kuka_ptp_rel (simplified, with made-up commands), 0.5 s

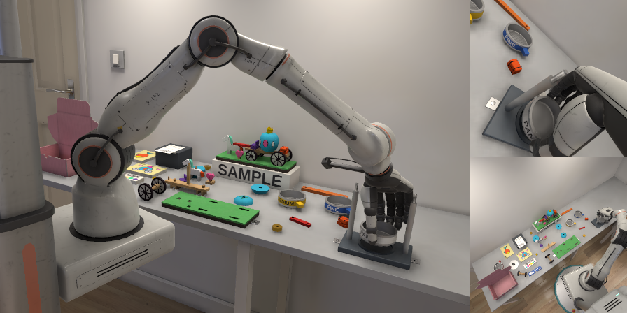R joints 52 37 88 37 42 -106, 568 -482 66, 2 -15 -99, 100 9 0, 85, tips 22 12 177, 29 119 178, 6 117 178, -18 112 173, -39 115 155. Torso joints 462. Base. Camera -429 -768 532, 75 59 -28, 63 -78 5

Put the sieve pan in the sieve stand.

PTP_REL {A1 0.04, A2 0.76, A3 0.46, A4 1.54, A5 -0.92, A6 -1.35}
GRIP(70.5)
